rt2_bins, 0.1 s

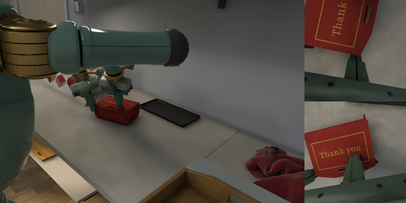R 494 -177 79, 29 1 -96, 2 -100 0, 0. L 475 -62 42, 2 -40 -92, -100 -2 -2, 1. Base. Camera -258 -651 478, 84 37 -39, 43 -90 6

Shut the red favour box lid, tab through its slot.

0 128 128 128 128 128 128 254 128 128 128 128 128 128 255 128 128 128
